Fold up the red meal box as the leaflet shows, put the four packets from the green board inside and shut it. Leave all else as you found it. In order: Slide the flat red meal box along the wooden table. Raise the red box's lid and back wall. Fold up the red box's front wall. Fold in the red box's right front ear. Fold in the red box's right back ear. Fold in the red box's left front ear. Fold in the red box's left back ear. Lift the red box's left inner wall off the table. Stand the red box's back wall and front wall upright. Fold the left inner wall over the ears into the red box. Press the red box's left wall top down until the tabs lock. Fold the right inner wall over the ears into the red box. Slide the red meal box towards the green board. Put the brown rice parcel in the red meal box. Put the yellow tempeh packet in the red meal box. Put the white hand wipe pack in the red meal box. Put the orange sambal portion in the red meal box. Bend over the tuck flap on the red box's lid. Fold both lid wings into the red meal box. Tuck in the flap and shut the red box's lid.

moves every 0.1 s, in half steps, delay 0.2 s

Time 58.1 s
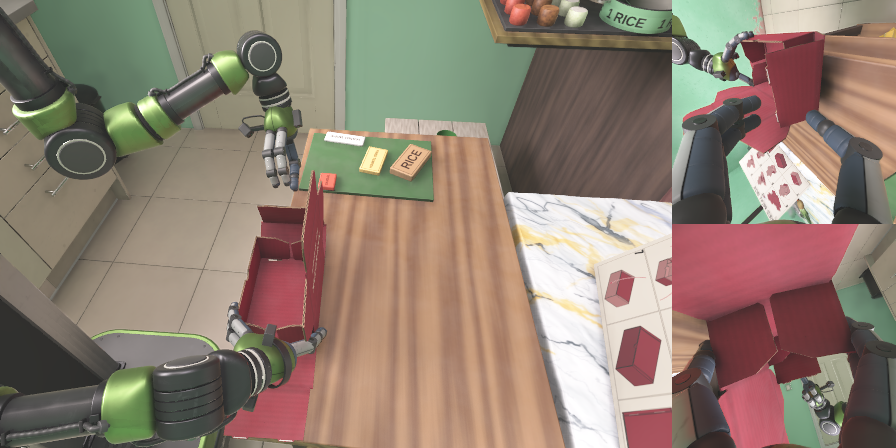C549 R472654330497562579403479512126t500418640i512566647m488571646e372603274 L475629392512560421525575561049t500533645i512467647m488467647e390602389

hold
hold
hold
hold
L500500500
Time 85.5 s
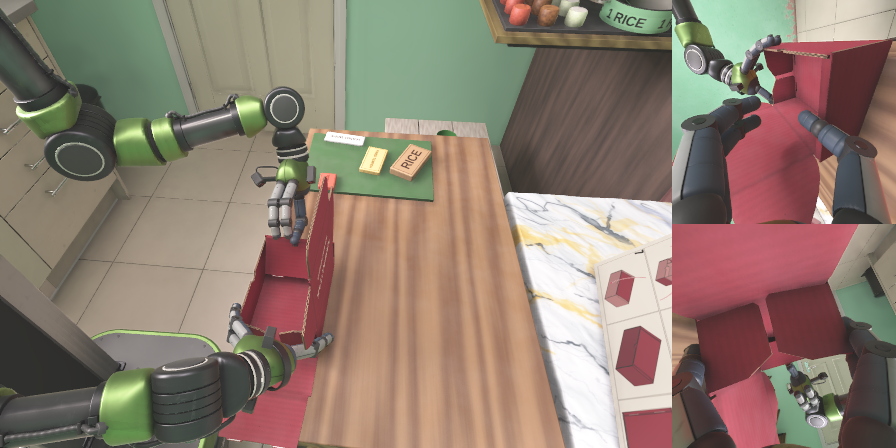C549 R472654329498561579403479513126t500407634i512564648m488571647e372603274 L477638365496542409527588539041t500525643i512467646m488467646e392602387

Rm500499500 L495508493t500502502i500512500m500512500
Rt500503502i500499500m500498501 L493498492498498504500t500498501
Rt500504503 L492484494t500497501i500510500m500506500
Rt500503502m500497501 L494474499502498501500i500505500m500505500
Rt500502501 L501482516518494491500t500496499i500502499m500503499
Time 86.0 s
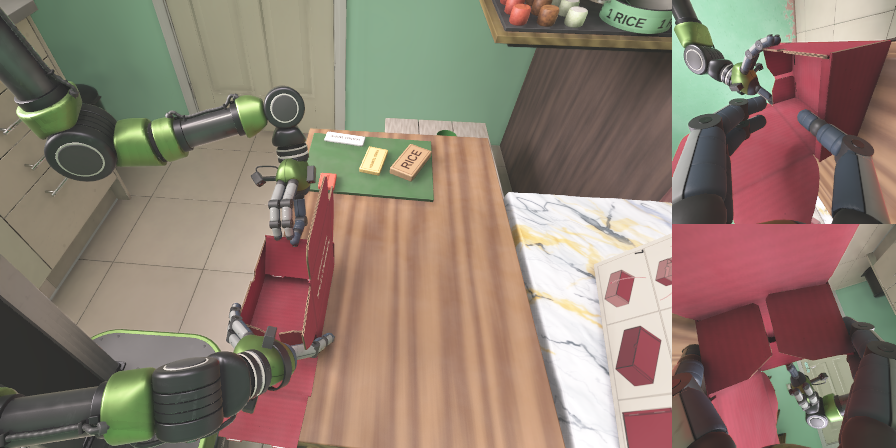C549 R472654329498561579403479513126t500406633i512566647m488571647e372603274 L477638366496542409526588540034t500524645i512473647m488473647e391602387

Rt500501501i500500501m500497501 L507500530537488481500t500487495i500509497m500511497
Ri500501500m500498501 L507518530551484475500t500499500i500501500m500501500
Rt500501501m500499501 L505526521557482473500t500496499i500503500m500503500
Rt500503502i500498500m500497501 L501530507558480474500t500506503i500496502m500496502
Rt500506503i500495501m500493502 L499532497559478476500
